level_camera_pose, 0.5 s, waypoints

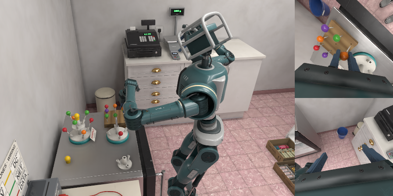R 253 594 1741, -63 75 22, 1 -27 96, 110. L -144 822 1198, -27 94 19, 52 31 -79, 24. Base. Camera 943, 0 53 85, 100 -1 0
R563649685437575522501473596110 L464706549473594519552531421024 B500500500

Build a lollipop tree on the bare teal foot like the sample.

L439701518504596527575514436018
